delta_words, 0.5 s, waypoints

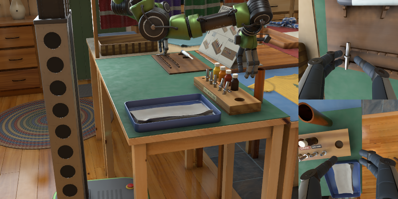R 336 421 1347, 0 100 0, 23 0 -97, 53, tips 0 -35 145, 12 34 147, -12 34 146. L 68 544 2159, -4 98 21, 22 22 -95, 27, tips 0 23 146, 12 -22 147, -12 -21 147. Base. Camera 1389, -1 36 93, 100 3 0

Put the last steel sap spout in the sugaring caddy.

R right 0 open 1i500500500m500500500 L left 1 down 14 away 3 tipleft 1 open 1t500500500i500500500m500500500 B500500500
